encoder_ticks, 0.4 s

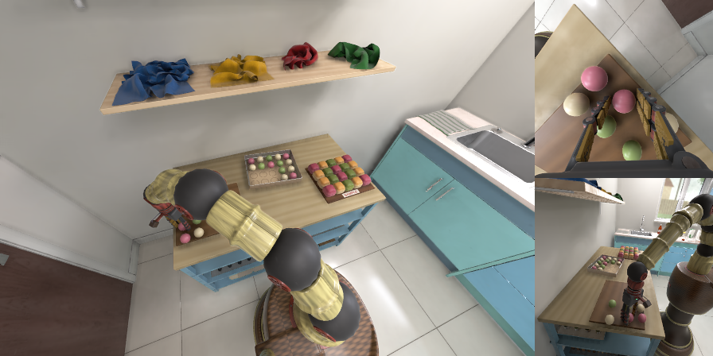R joints -42 37 27 68 0 48 82, 545 465 897, -1 0 -100, 65 76 0, 53. Torso joints 256. Base. Camera 52 176 1741, 61 -19 -77, -29 -96 1
1570,2470,2354,2825,2050,2591,2982,53,256,0,0,2048

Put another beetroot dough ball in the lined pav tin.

1570,2469,2354,2825,2050,2591,2982,45,256,0,0,2048
